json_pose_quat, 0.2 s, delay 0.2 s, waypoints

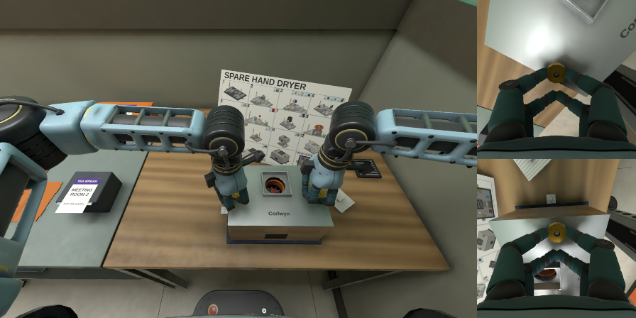R 372 -189 959, -1 0 -100, -100 5 1, 20, tips 19 -17 130, 19 19 131, -19 5 125, -19 -4 125. L 360 25 958, 0 0 -100, -86 -50 0, 20, tips 18 18 129, 19 -19 131, -19 -4 125, -19 4 125. Base. Camera 130 -1 1392, 63 1 -78, 1 -100 0
{"right": {"position": [0.372, -0.189, 0.959], "rotation": [0.004, 0.690, -0.724, -0.001], "gripper": 0.020, "thumb": [0.019, -0.017, 0.130], "index": [0.019, 0.019, 0.131], "middle": [-0.019, 0.005, 0.125], "ring": [-0.019, -0.004, 0.125]}, "left": {"position": [0.360, 0.025, 0.958], "rotation": [0.002, -0.867, 0.498, 0.000], "gripper": 0.020, "thumb": [0.018, 0.018, 0.129], "index": [0.019, -0.019, 0.131], "middle": [-0.019, -0.004, 0.125], "ring": [-0.019, 0.004, 0.125]}, "base": [0.000, 0.000, 0.000]}

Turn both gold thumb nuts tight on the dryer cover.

{"right": {"position": [0.387, -0.198, 0.959], "rotation": [-0.001, 0.223, -0.975, 0.001], "gripper": 0.005, "thumb": [0.019, 0.016, 0.109], "index": [0.019, -0.028, 0.095], "middle": [-0.019, -0.027, 0.098], "ring": [-0.019, 0.027, 0.099]}, "left": {"position": [0.380, 0.023, 0.959], "rotation": [0.003, -0.491, 0.871, 0.000], "gripper": 0.006, "thumb": [0.019, -0.020, 0.104], "index": [0.019, 0.034, 0.080], "middle": [-0.019, 0.033, 0.087], "ring": [-0.019, -0.032, 0.089]}}
